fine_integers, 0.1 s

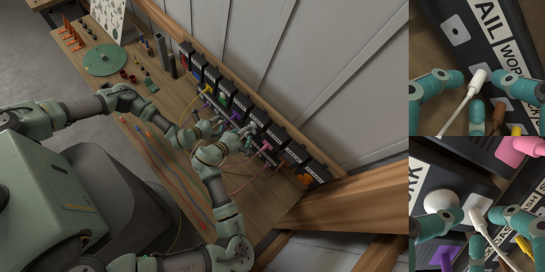R 657 -148 173, 92 -1 -38, -38 0 -92, 30, tips 0 -24 147, 20 11 147, -19 11 146. L 656 -2 53, 90 -1 -44, 44 0 90, 32, tips 0 26 147, 20 -12 147, -20 -12 146. Base. Camera 298 -285 894, 28 30 -91, 76 -65 2
65681,-14759,17293,-14887,14991,-10003,2977,0,-2371,14687,1971,1095,14682,-1934,1130,14646,65622,-165,5268,15408,15290,9497,3235,0,2556,14706,2045,-1189,14670,-2022,-1162,14609,0,0,0

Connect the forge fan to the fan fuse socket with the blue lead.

62223,-14667,18798,-15074,15196,-9812,3145,0,-2471,14687,1956,1072,14679,-1943,1079,14641,61693,-105,7752,15815,15672,9161,3265,0,2456,14706,2051,-1175,14687,-2077,-1187,14599,-1,0,0
